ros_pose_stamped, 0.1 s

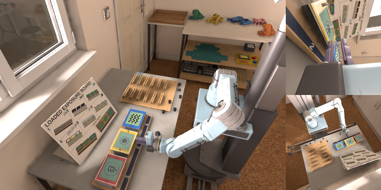R 459 445 809, 99 1 -12, 12 -1 99, 18. Base. Camera 238 1016 1665, 24 -72 -65, -95 -31 -1
pose: {position: {x: 0.4589, y: 0.4450, z: 0.8085}, orientation: {x: 0.531, y: 0.527, z: 0.474, w: 0.465}}
gripper: {position: 0.0180}
base: {forward: 0.0000, left: 0.0000, turn_left: 0.000}

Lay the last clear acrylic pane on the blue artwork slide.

pose: {position: {x: 0.4617, y: 0.4306, z: 0.8475}, orientation: {x: 0.574, y: 0.480, z: 0.468, w: 0.469}}
base: {forward: 0.0000, left: 0.0002, turn_left: 0.000}
